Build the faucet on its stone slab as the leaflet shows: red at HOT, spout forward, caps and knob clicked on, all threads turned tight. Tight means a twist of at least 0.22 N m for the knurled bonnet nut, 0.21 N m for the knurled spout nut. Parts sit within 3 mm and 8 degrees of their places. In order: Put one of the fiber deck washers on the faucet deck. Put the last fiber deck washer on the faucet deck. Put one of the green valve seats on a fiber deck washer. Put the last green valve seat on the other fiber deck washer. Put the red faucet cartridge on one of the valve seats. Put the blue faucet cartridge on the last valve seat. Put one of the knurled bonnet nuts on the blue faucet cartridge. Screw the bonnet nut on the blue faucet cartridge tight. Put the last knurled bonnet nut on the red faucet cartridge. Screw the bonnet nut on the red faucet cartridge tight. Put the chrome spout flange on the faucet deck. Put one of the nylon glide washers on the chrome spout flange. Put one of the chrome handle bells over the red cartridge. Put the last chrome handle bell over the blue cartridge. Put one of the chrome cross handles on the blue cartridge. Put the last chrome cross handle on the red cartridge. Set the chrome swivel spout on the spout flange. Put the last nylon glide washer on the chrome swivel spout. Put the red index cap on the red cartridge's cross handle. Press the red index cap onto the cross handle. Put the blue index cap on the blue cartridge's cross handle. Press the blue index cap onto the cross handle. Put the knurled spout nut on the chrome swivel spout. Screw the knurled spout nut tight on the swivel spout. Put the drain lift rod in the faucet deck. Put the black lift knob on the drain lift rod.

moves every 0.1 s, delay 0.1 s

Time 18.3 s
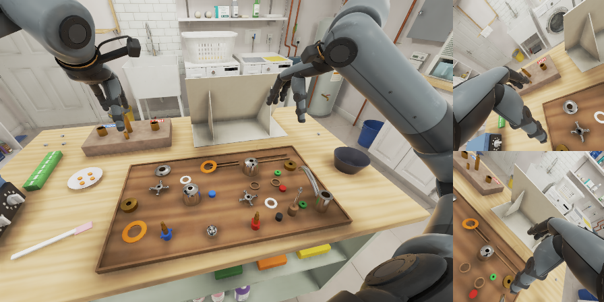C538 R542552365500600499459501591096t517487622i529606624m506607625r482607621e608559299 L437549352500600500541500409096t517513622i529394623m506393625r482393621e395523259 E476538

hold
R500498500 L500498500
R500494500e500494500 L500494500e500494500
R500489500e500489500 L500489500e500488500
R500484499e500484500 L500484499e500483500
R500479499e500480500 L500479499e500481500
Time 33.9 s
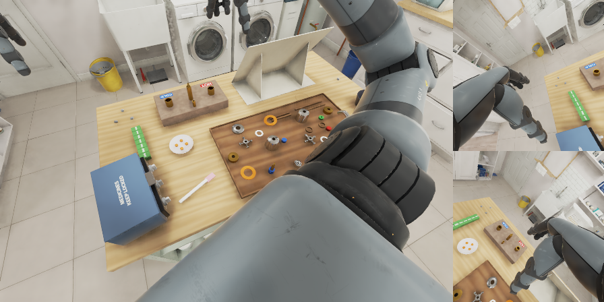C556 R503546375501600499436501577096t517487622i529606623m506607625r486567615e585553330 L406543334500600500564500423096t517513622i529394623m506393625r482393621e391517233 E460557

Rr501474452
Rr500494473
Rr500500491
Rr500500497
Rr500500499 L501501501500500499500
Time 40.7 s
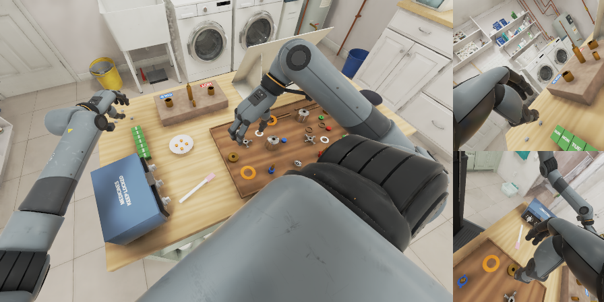C556 R520607335499600500416499446066t517506624i527588625m506589625r487540567e599586295 L405619379504588547492547412031t517477624i526429625m506429624r485429621e412589247 E460557

R507544484500483500500
R506549486500485500500
R504552490500489500500
R502552495500494500500
R501546498
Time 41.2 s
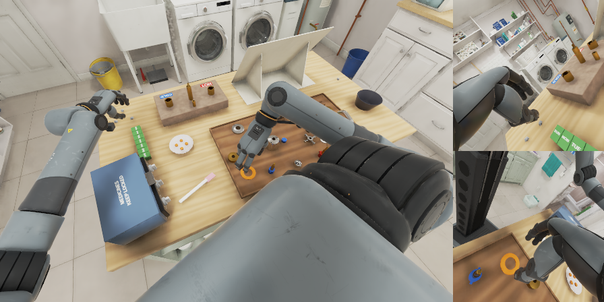C556 R523636328499600499433499426066t517506624i527588625m506589625r487540567e600587289 L405619379504588547492547412031t517477624i526429625m506429624r485429621e412589247 E460557

R500536499501499500500
R500519499
R500505500
R500500500
hold
hold
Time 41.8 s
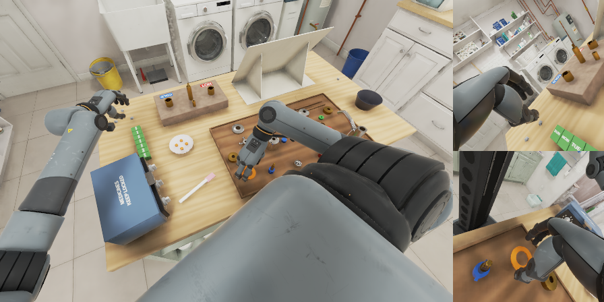C556 R523646327500600500434499425066t517506624i527588625m506589625r487540567e599589288 L405619379504588547492547412031t517477624i526429625m506429624r485429621e412589247 E460557

hold
R496507499
R493515498
R495518499
R498516500
R500511500
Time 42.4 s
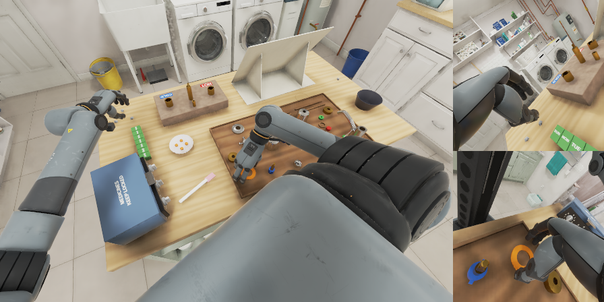C556 R521651327500600500434500425066t518505624i527588625m506588624r487540567e598591289 L405619379504588547492547412031t517477624i526429625m506429624r485429621e412589247 E460557

Rt499502500i500498500m500497501
R501511501500500499500t499508500i499492500m500492501
Rt499512500i499488500m500488500
Ri499487500
R503511502i499488500m500488500
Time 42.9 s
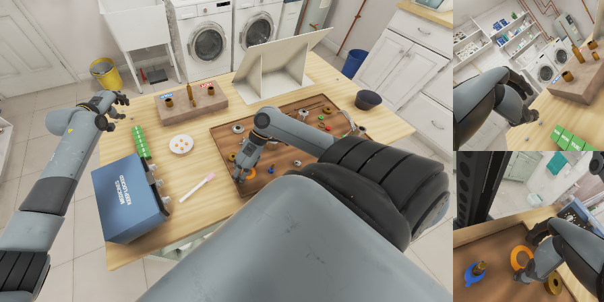C556 R520651327499600500434499425062t517505624i527584625m506583624r487540567e597591290 L405619379504588547492548412031t517477624i526429625m506429624r485429621e412589248 E460557

Rt500512500i499488500m500489500
Rm500496500
Rt501512500i499488500m500496500
Rt501512500i499489500m500497500
Rt501512500
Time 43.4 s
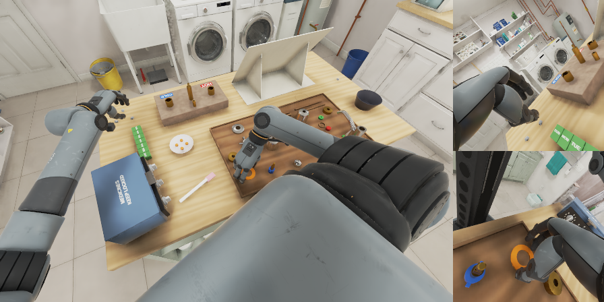C556 R520651327500600499434499425053t516508624i527584625m506571624r487540567e597591290 L405619379504588547492548412031t517477624i526429625m506429624r485429621e412589248 E460557

Rt501513500i499493500m500500501
Rt501508500i500497500m500498499r500500499
Rr500500498
Rm500497499r500500497
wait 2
Rt500504500i500498500m500498500
Rt500501500i500501500m500501500r500500501
Rt500499500
Rt500498500i500502500m500502500
Rt500497500i500503500m500503500
Rt500496500i500504500m500504500
Rt500492500i501509500m500513500r500500501
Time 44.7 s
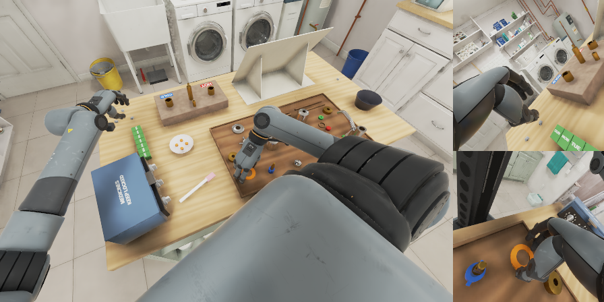C556 R521651328500600500434500425053t516509623i527586624m506571624r487540565e598591290 L405619379504588547492548412031t517477624i526429625m506429624r485429621e412589248 E460557

Rt500491500i501510500m500520500
Rt501489500i501511501m500521500r500500501
Ri501512500m500517500r500500501
Rt501494500i501512500
Rt500501500i500504499m500502500
